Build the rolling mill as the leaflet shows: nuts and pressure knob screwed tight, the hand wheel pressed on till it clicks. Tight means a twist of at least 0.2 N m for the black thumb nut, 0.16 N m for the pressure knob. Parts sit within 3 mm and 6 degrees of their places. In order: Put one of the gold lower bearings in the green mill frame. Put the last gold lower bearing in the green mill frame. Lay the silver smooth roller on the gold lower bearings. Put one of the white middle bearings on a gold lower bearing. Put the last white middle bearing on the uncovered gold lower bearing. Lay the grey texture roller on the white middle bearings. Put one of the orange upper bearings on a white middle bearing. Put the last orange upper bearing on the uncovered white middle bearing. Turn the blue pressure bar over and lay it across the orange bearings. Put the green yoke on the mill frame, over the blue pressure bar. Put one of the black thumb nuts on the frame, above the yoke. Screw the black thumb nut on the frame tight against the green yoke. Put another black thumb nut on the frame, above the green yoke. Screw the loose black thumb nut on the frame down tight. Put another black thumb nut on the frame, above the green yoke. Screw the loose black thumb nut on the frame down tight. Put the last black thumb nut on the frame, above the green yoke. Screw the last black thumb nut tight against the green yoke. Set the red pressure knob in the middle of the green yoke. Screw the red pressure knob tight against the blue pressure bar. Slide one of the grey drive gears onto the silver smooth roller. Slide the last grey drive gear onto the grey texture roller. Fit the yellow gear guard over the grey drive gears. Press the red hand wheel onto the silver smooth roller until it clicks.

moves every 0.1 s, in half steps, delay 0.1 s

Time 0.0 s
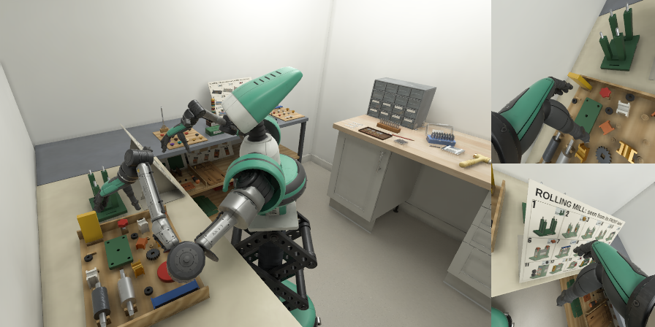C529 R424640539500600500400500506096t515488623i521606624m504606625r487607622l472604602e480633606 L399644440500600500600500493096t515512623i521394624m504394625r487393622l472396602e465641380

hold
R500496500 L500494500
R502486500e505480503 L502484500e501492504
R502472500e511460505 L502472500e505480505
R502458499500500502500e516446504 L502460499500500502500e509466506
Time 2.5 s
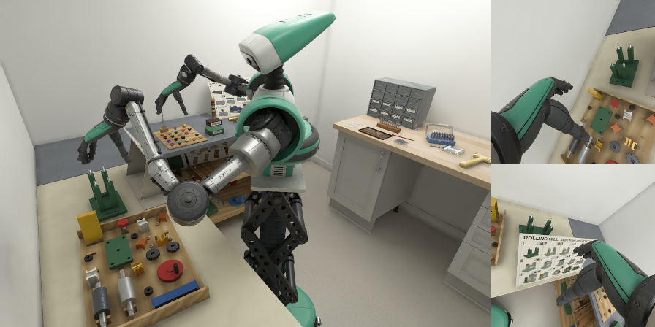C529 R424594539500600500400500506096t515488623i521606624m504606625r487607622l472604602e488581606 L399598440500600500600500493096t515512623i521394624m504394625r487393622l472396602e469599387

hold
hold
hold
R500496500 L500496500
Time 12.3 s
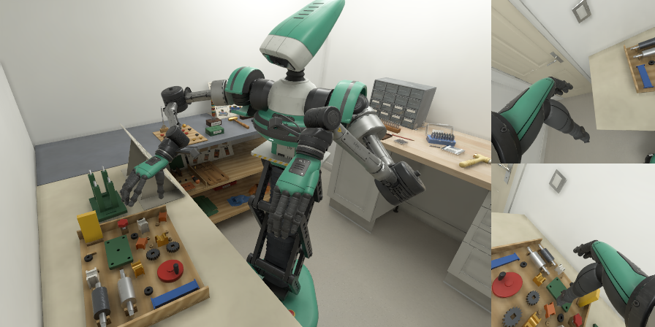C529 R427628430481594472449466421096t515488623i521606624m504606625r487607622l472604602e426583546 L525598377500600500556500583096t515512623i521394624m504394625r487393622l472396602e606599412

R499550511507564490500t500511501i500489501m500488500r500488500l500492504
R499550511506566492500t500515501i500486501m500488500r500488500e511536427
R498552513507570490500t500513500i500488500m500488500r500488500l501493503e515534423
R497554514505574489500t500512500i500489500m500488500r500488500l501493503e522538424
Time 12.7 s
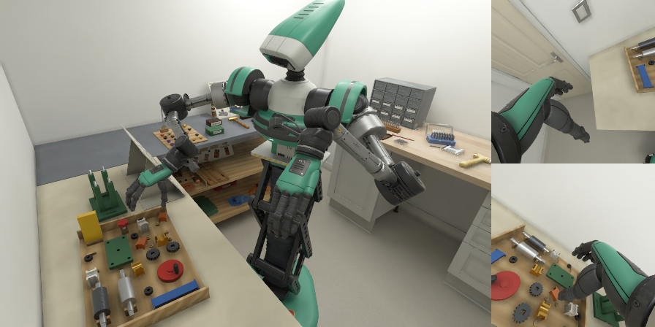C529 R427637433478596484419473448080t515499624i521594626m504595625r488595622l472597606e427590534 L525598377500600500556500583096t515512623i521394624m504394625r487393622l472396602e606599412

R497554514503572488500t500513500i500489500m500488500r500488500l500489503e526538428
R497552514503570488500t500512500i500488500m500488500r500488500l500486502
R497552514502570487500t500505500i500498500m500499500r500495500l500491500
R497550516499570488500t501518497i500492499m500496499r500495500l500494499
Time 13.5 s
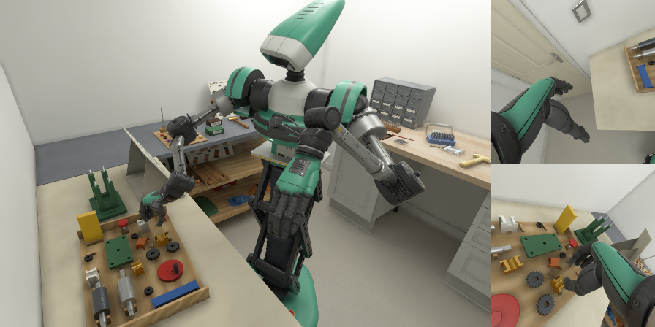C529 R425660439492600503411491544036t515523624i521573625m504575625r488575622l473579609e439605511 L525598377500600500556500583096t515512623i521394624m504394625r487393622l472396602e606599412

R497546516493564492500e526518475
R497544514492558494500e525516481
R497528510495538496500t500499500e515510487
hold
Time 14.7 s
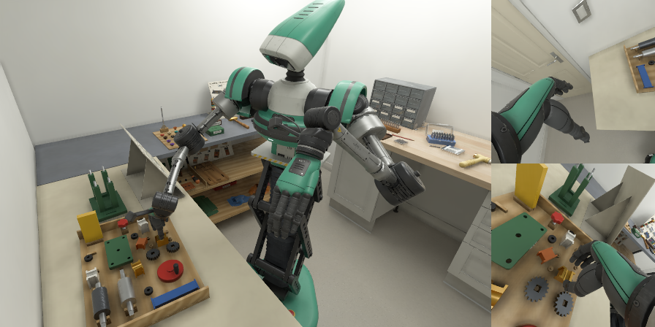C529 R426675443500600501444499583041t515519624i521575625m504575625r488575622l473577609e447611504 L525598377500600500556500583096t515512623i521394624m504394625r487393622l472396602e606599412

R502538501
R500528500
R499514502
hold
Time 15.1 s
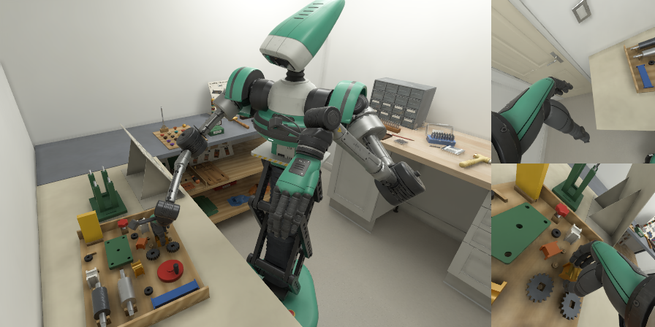C529 R426682443500600500444500583041t515519624i521575625m504575625r488575622l473577609e449613503 L525598377500600500556500583096t515512623i521394624m504394625r487393622l472396602e606599412

hold
Rt500503500i500498500m500497500r500497500l500497500
Rt500508500i500492500m500492500r500491500l500492500
R500500500t500512500i500489500m500488500r500488500l500488500
Rt500508500m500493500r500495500l500493500
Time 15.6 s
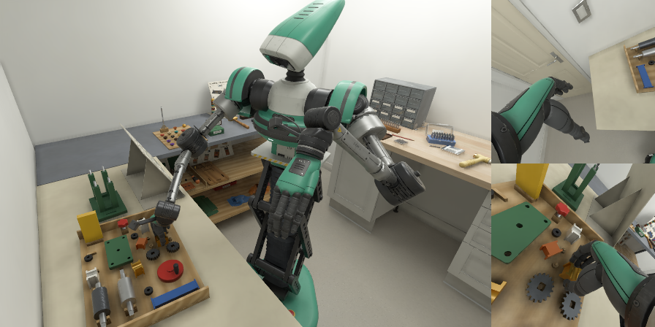C529 R426682443500600500444500583035t515522624i521572625m504571625r488572622l472574609e450613503 L525598377500600500556500583096t515512623i521394624m504394625r487393622l472396602e606599412

Rt501506498i500500499m500501499r500499500l500498500
Rt502519494i500494498m500499498
Rt504530488i499487495m500495497r500497499
Rt503529488i499484495m500492497r500495498
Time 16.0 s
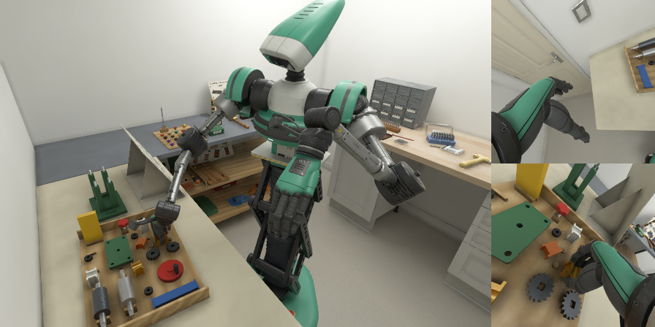C529 R426683443500600500444500583025t515528624i521568625m504568625r487567622l472567609e450613503 L525598377500600500556500583096t515512623i521394624m504394625r487393622l472396602e606599412

Rt503530488i499481494m501488496r501494498l500498500
Rt502529489i500480494l500497500
R500496500
R500490500t501530488m500490497
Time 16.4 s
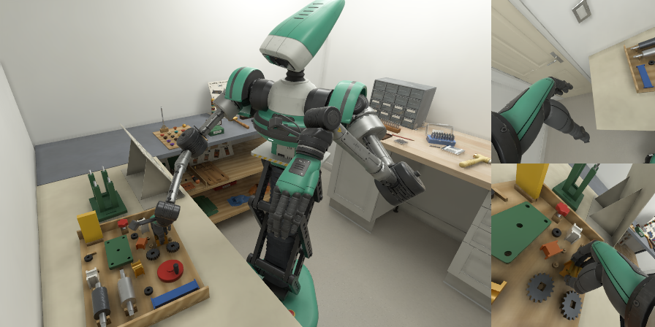C529 R426683443500600500444500583023t516529624i521568625m504567625r488565621l472566609e450613503 L525598377500600500556500583096t515512623i521394624m504394625r487393622l472396602e606599412

R500478500
R500456500
R500440500
R500454500
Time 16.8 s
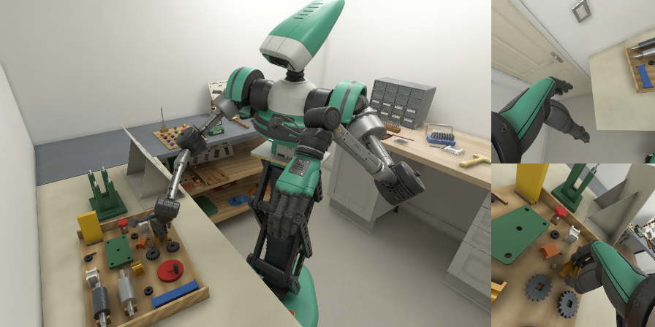C529 R426678443500600500444500583023t516529624i522567625m504567625r488564621l472564609e448612504 L525598377500600500556500583096t515512623i521394624m504394625r487393622l472396602e606599412

hold
R500496500
hold
hold
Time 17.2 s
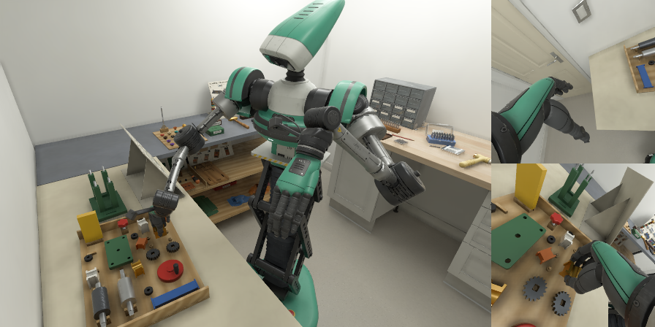C529 R426673443500600500444500583023t516529624i522567625m504567625r488564621l472564609e447611505 L525598377500600500556500583096t515512623i521394624m504394625r487393622l472396602e606599412

hold
R478462514e464462514
R457426528500498500500e437428529
R444408537499498502500e432416540
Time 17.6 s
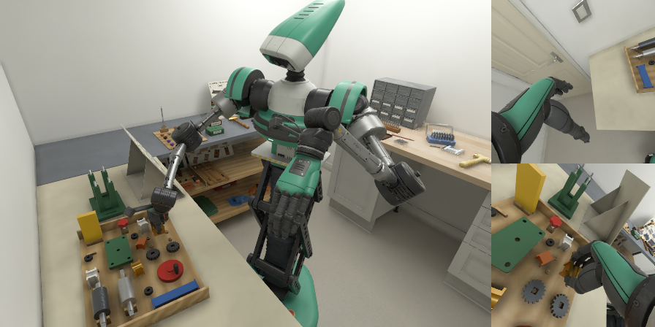C529 R423668445499600500444500583023t516529624i522567625m504566625r488564621l472564609e444609506 L525598377500600500556500583096t515512623i521394624m504394625r487393622l472396602e606599412

R445410540500496500500e445420540
R442408541e453422542
R440406542500496500500t500531487e461426543
R437424543e471446546
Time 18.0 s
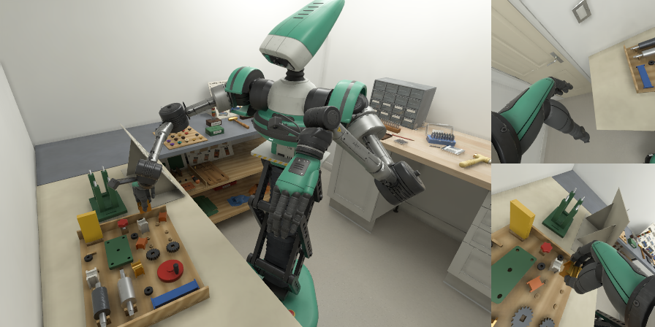C529 R411649453499600500442499581023t516529624i522567625m504566625r488564621l472564609e432592515 L525598377500600500556500583096t515512623i521394624m504394625r487393622l472396602e606599412

R433442545502498501500e480462546
R429468550502496501500
R423482554
R417494555500498500500
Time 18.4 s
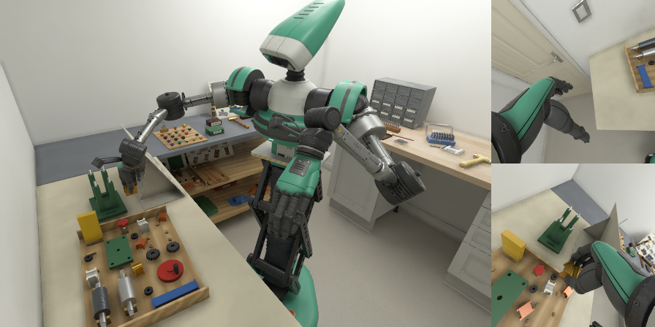C529 R397640463498600501439499579023t515529624i522567625m504567625r488565621l472564609e427583524 L525598377500600500556500583096t515512623i521394624m504394625r487393622l472396602e606599412

R414498558499498502500
R414498558499496502500
R416496559
R412496562501498503500e499488530
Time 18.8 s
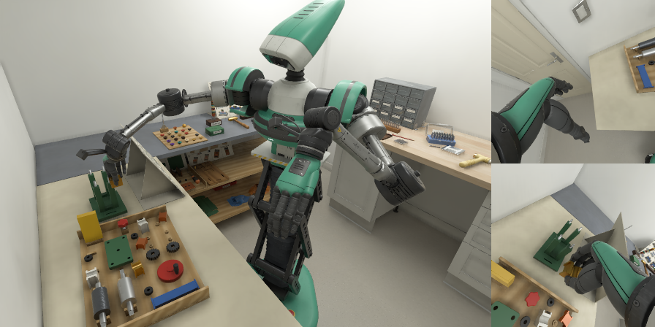C529 R379639474499600500438499578023t515529624i522567625m504567625r488565621l472564609e425582533 L525598377500600500556500583096t515512623i521394624m504394625r487393622l472396602e606599412

R409500563501496503500e498486523
R417504555
R435512546499498502500
R463508526
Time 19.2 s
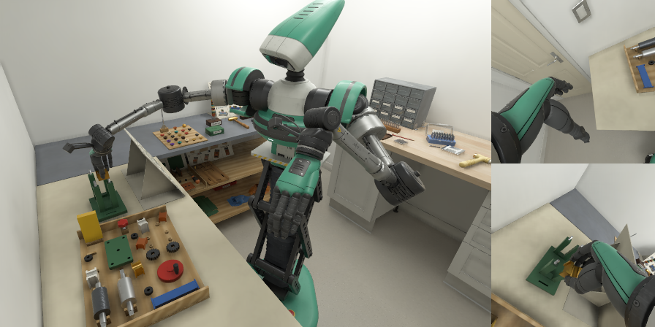C529 R361640486498600500436498577023t515529624i522567625m504567625r488565621l472564609e425580537 L525598377500600500556500583096t515512623i521394624m504394625r487393622l472396602e606599412

hold
R501496498
hold
hold
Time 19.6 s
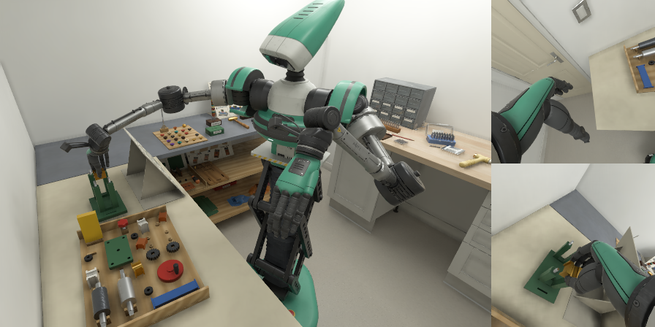C529 R357641489497600500436498577023t515529624i522567625m504567625r488565621l472564609e425580538 L525598377500600500556500583096t515512623i521394624m504394625r487393622l472396602e605599412

R500498500
R500500500
R502508501500502500500
R504516500500504500500
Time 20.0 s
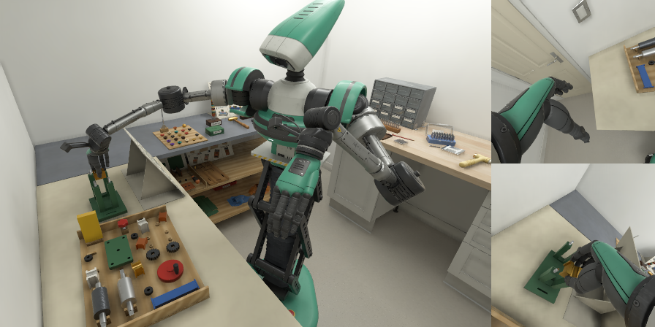C529 R357642488497600500436498577023t515529624i522567625m504567625r488565621l472564609e425580538 L525598377500600500556500583096t515512623i521394624m504394625r487393622l472396602e606599412

R503528499500504500500
R503534499
R500530500
R500520500
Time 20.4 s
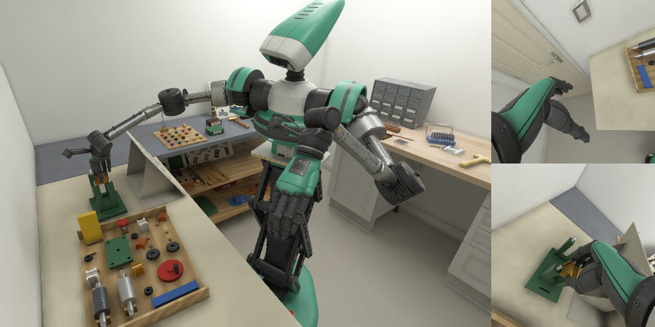C529 R358648488497600500438498578023t515529624i522567625m504567625r488565621l472564609e425582536 L525598377500600500556500583096t515512623i521394624m504394625r487393622l472396602e606599412

R500512500
R502510501
hold
hold
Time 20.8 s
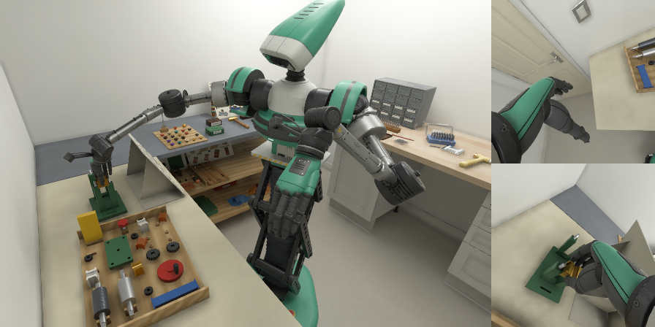C529 R358651488497600500438498578023t515529624i522567625m504567625r488565621l472564609e426584535 L525598377500600500556500583096t515512623i521394624m504394625r487393622l472396602e605599412

R500498500
hold
R500498500
R500508500
R500518500
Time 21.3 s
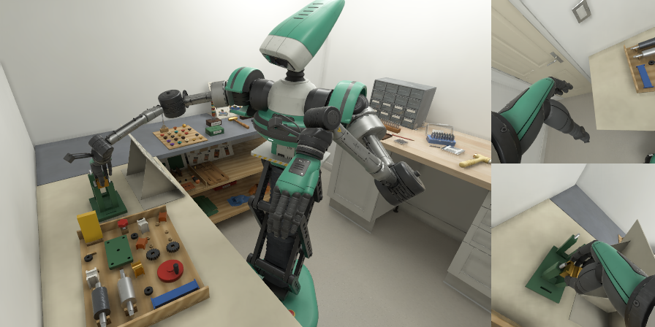C529 R358651488497600500438498578023t515529624i522567625m504567625r488565621l472564609e426584535 L525598377500600500556500583096t515512623i521394624m504394625r487393622l472396602e606599412

R500528500
R500534500
R500536500
R500536500
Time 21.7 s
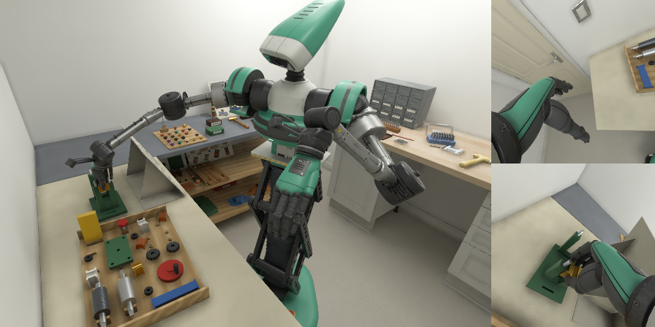C529 R358657488498600500438498578023t515529624i522567625m504567625r488565621l472564609e426586534 L525598377500600500556500583096t515512623i521394624m504394625r487393622l472396602e606599412

R502534501
R500534500
R500528500
R502520501
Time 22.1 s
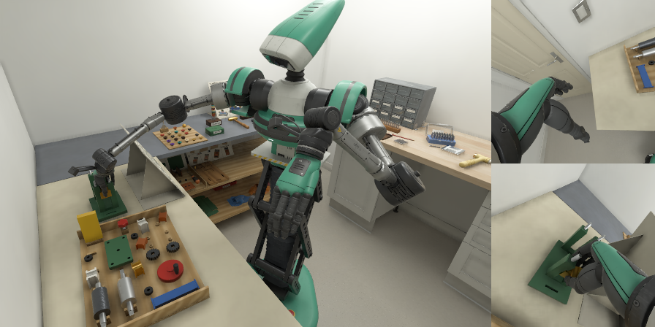C529 R358665488498600500438499578023t515529624i522567625m504567625r488565621l472564609e427590531 L525598377500600500556500583096t515512623i521394624m504394625r487393622l472396602e606599412

R502508501
hold
R500498500
hold
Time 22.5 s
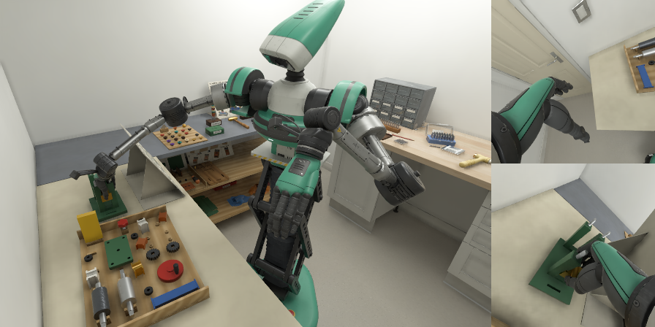C529 R358668488498600500438499578023t515529624i522567625m504567625r488565621l472564609e428591530 L525598377500600500556500583096t515512623i521394624m504394625r487393622l472396602e606599412

hold
Rt501523492i499486496m500492497r500498500
R500498500500498500500t500508498i499495499m500497499r500499500
R500492500t500499500i500501500m500501500r500501500l500501500
R500482500500500500500t500499500i500501500m500501500l500502500
R500470500t500499500i500502500m500502500r500502500l500503500
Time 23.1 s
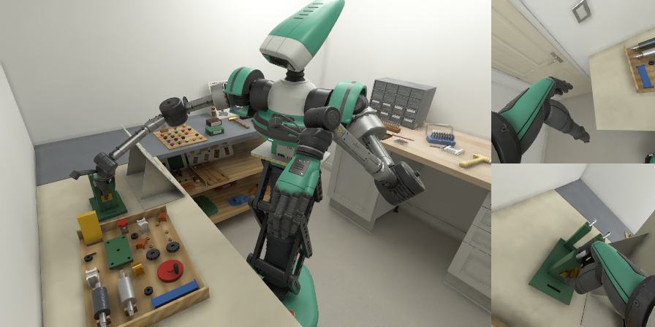C529 R358668488498600500437498578025t515527624i521567625m504567625r487566622l472565609e428591530 L525598377500600500556500583096t515512623i521394624m504394625r487393622l472396602e606599412

R502458501500502500500t500495500i500504500m500504500r500505500l500507500e492476512
R502440501t500491500i500507500m500507500r500509500l500511500
R500422500t500493500i500505500
R500414500m500503500
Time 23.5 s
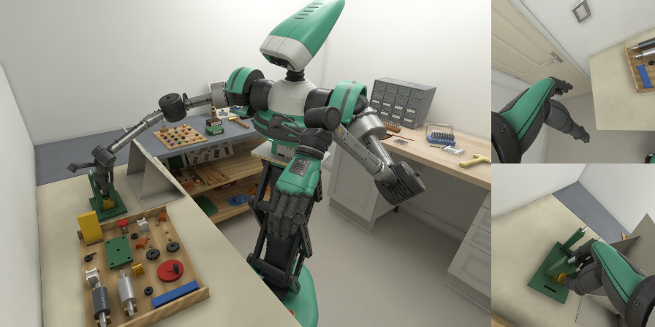C529 R358659489497600500438498578034t515523624i522572625m504572625r487571622l472572609e426586533 L525598377500600500556500583096t515512623i521394624m504394625r487393622l472396602e606599412

R500418500
R500448500
R501480498
hold
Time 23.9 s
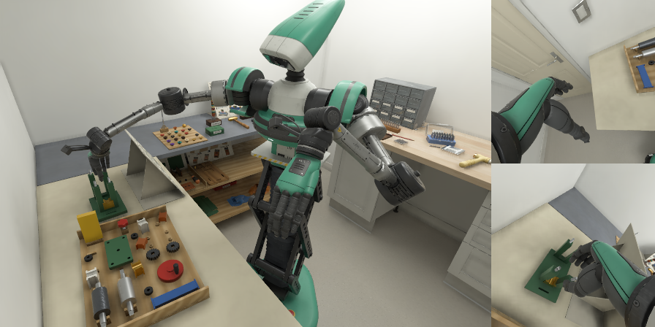C529 R358643488497600500438498578041t515519624i522574625m504575625r487575622l472577609e425581537 L525598377500600500556500583096t515512623i521394624m504394625r487393622l472396602e606599412

hold
hold
hold
R518468527
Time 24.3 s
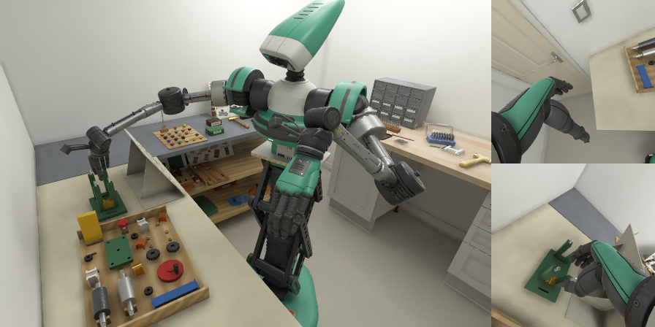C529 R358643488497600500438498578041t515519624i522574625m504575625r487575622l472577609e425581537 L525598377500600500556500583096t515512623i521394624m504394625r487393622l472396602e606599412

R535434555
R544418570
R546418569
R544418568
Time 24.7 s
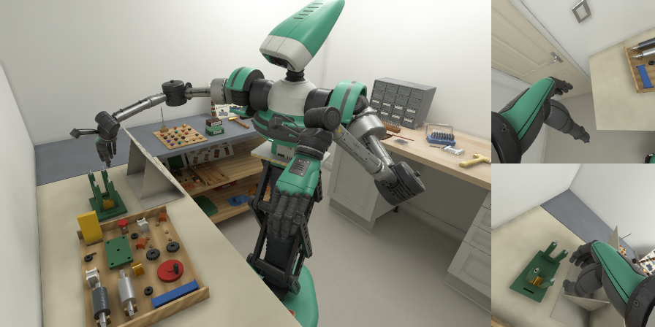C529 R365631499497600500438498578041t515519624i521574625m504575625r487575622l472577609e426577550 L525598377500600500556500583096t515512623i521394624m504394625r487393622l472396602e605599412

R542424560
R526452537
R509482513
hold
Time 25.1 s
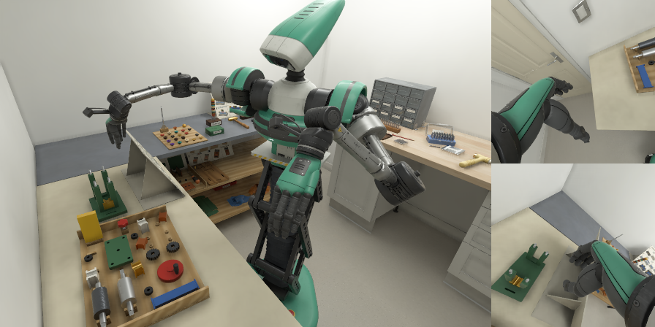C529 R372618509497600500438498578041t515519624i521574625m504575625r487575622l472577609e429572565 L525598377500600500556500583096t515512623i521394624m504394625r487393622l472396602e606599412

hold
hold
B500499501
R502498501 B502494509
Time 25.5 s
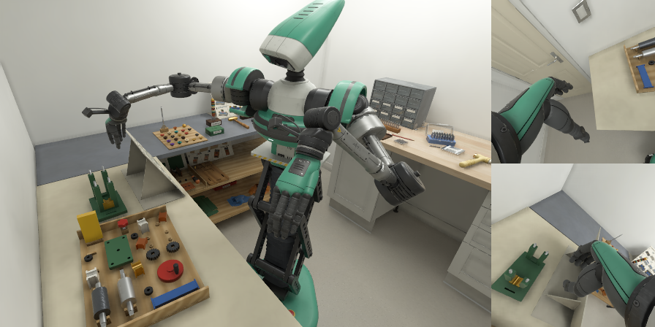C529 R371618509497600500438498578041t515519624i521574625m504575625r487575622l472577609e429572565 L525598377500600500556500583096t515512623i521394624m504394625r487393622l472396602e605599412

B505484524
B509473540
B512464553
B515458563
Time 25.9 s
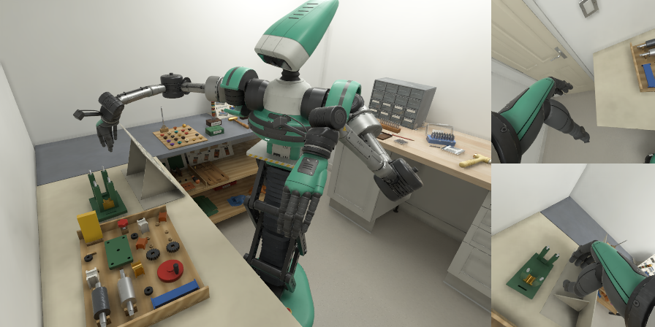C529 R366617497497600500432498573041t515519624i521574625m504575625r487575622l472577609e420572559 L530598378500600500548500588096t515512623i521394624m504394625r487393622l472396602e606599418

B517454570
B518453571
B516455567
B514461558
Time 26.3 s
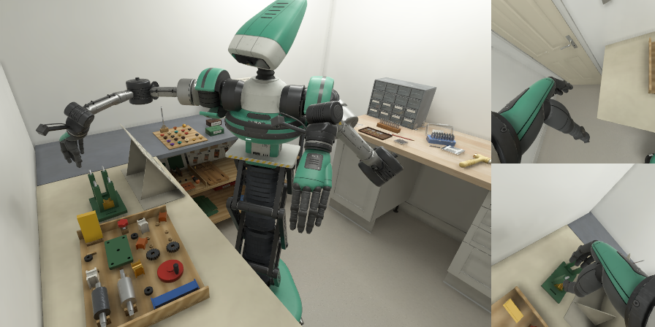C529 R350619465498600499419498558041t515519624i521574625m504575625r487575622l472577609e393572538 L534598381500600500530500595096t515512623i521394624m504394625r487393622l472396602e603599435

B511470546
B507480530
B503491514
hold
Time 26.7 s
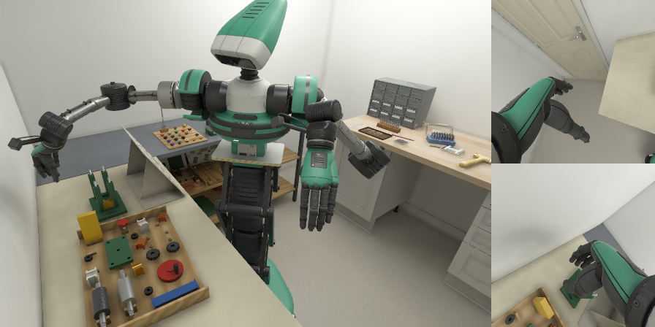C529 R345619445498600499412499548041t515519624i521574625m504575625r487575622l472577609e378572519 L537598383501600500519500598096t515512623i521394624m504394625r487393622l472396602e599599447

hold
hold
hold
hold
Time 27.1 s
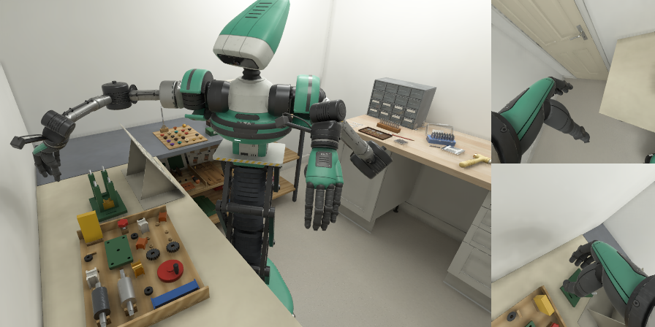C529 R347618445497600499412498548041t515519624i521574625m504575625r487575622l472577609e377572518 L540598383500600500518500598096t515512623i521394624m504394625r487393622l472396602e599599447

hold
hold
hold
R518508493500474500500
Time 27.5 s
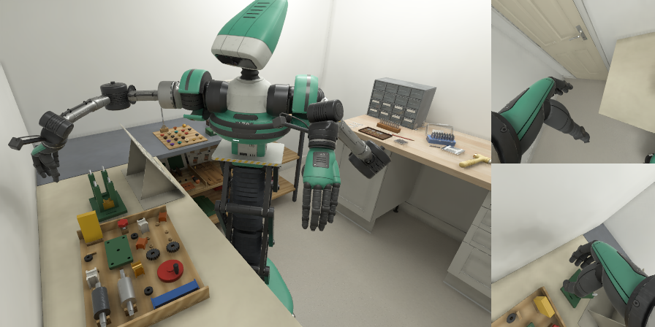C529 R346618445498600499412498548041t515519624i521574625m504575625r487575622l472577609e377572519 L538598383500600500519500598096t515512623i521394624m504394625r487393622l472396602e599599447

R529522485500448497500
R534528484500436497500
R534528484500436497500
R535524485500440497500
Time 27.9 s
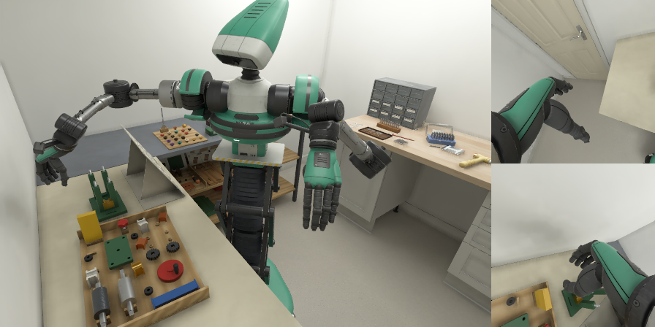C529 R352623442499600499401500514041t515519624i521574625m504575625r487575622l472577609e377572524 L539598383500600500519500598096t515512623i521394624m504394625r487393622l472396602e599599447

R535524485500442497500
R534524484500440497500
R534526484500438497500
R535526483500436497500
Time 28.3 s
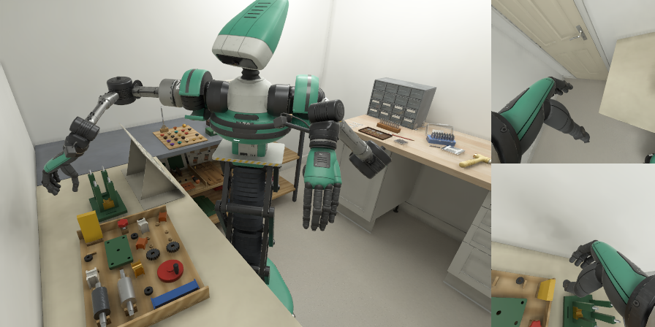C529 R359628439502600500404502471041t515519624i521574625m504575625r487575622l472577609e378570531 L539598383500600500519500598096t515512623i521394624m504394625r487393622l472396602e599599447

R537528481500434497500
R538530480500430497500
R541530480502428499500
R541530480502428499500
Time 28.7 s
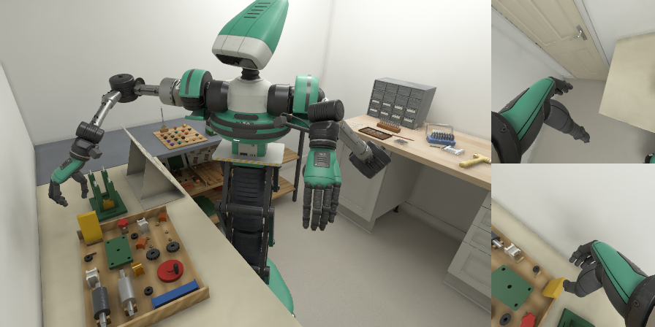C529 R367634435503600502430504429041t515519624i521574625m504575625r487575622l472577609e379569536 L539598383500600500519500598096t515512623i521394624m504394625r487393622l472396602e599599447

R540530482502430499500
R537530481503432497500
R537528481503434497500
R538526480500436497500
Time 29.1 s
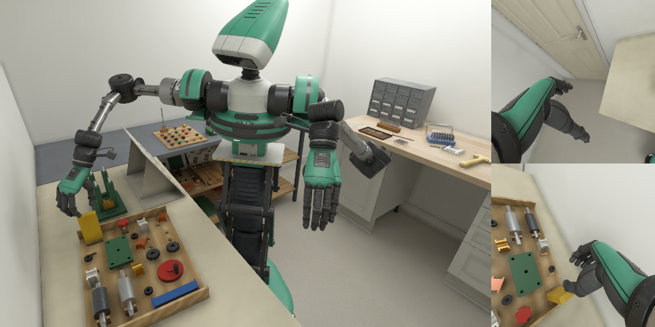C529 R376641431502600506473506404041t515519624i521574625m504575625r487575622l472577609e378569535 L539598383500600500519500598096t515512623i521394624m504394625r487393622l472396602e599599447

R537526481502436499500
R537528481502434499500
R537528481500434500500
R538528483501434502500
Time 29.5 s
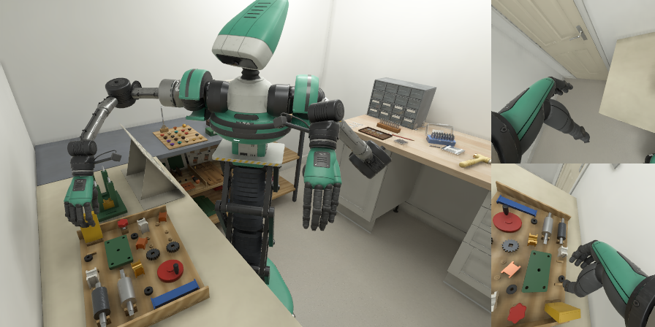C529 R384646428500600507519507402041t515519624i521574625m504575625r487575622l472577609e378572529 L539598383500600500519500598096t515512623i521394624m504394625r487393622l472396602e599599447

R538526483501434502500
R540526482501432502500e501522443
R540528482501432502500e504520438
R541528480501430502500
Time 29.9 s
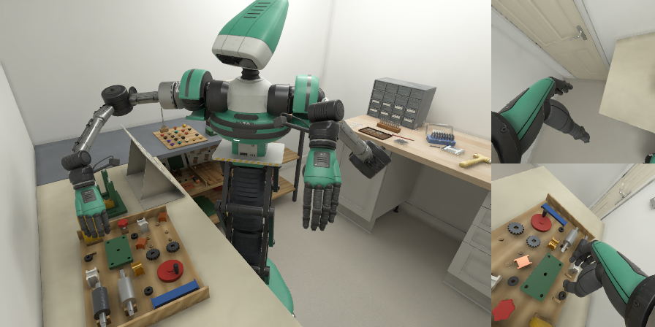C529 R392652424495600507563508423041t515519624i521574625m504575625r487575622l472577609e377577519 L539598383500600500519500598096t515512623i521394624m504394625r487393622l472396602e599599447

R542532482501428502500
R542530482501428502500
R540528482501430502500
R538528483501434502500
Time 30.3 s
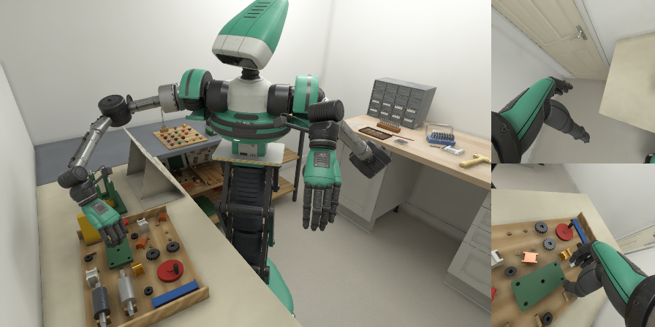C529 R400658420492600504593509464041t515519624i521574625m504575625r487575622l472577609e380582505 L539598383500600500519500598096t515512623i521394624m504394625r487393622l472396602e599599447

R537526484501438502500e529520435
R535524485500440503500e530514437
R532522485500442503500e533514440
R532524485500442503500e537516442
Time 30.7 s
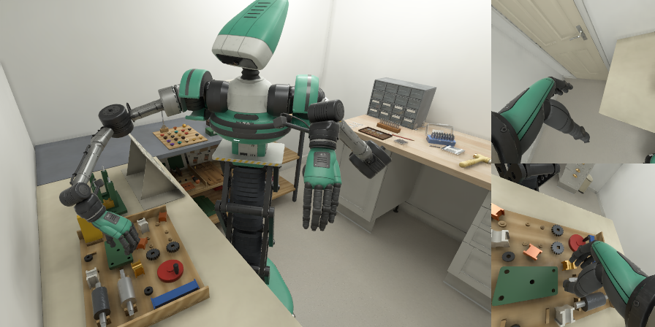C529 R407664416489599500599511508041t515519624i521574625m504575625r487575622l472577609e386587491 L539598383500600500519500598096t515512623i521394624m504394625r487393622l472396602e599599447

R534526484498440501500e540514442
R537526484498438501500
R535524485500440503500
R523516490500462503500
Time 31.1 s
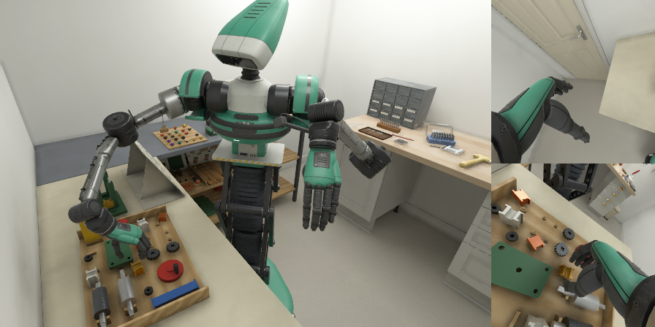C529 R414670413490599494586512550041t515519624i521574625m504575625r487575622l472577609e394590479 L539598383500600500519500598096t515512623i521394624m504394625r487393622l472396602e599599447

R509506495500486500500
R500500500500498500500
hold
hold
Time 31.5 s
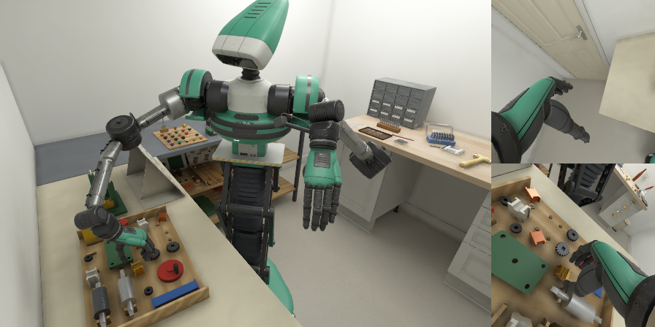C529 R416671412490599493579512560041t515519624i521574625m504575625r487575622l472577609e398592474 L539598383500600500519500598096t515512623i521394624m504394625r487393622l472396602e599599447

hold
R501516502
R503534503
R501546504
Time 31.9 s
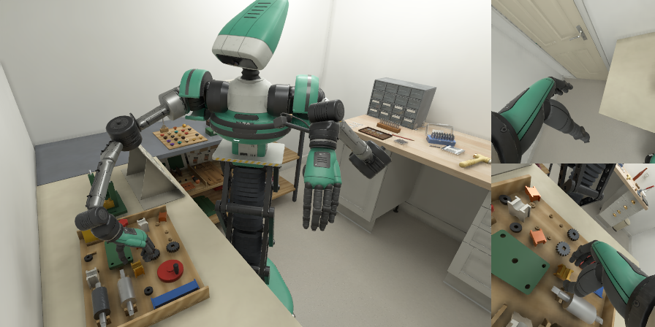C529 R417673412490599493579512560041t515519624i521574625m504575625r487575622l472577609e399592474 L539598383500600500519500598096t515512623i521394624m504394625r487393622l472396602e599599447

R500546503
R500540500
R500530500
R500516500
